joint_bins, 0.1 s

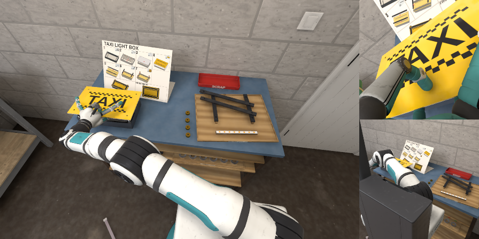R joints -70 74 49 -89 65 -59, 545 674 127, 97 1 -25, -25 0 -97, 49, tips 0 19 110, 112 -36 129, 24 32 150, -22 32 150, -112 -36 129. Torso joints 718. Base. Head 8 53. Camera 15 202 795, 59 8 -80, 14 -99 0

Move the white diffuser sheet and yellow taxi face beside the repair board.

128 127 130 127 128 129 55 128 128 128 128 128 128 128 128 128 128 128 128 128 128 128 128 128 128 128 128 128
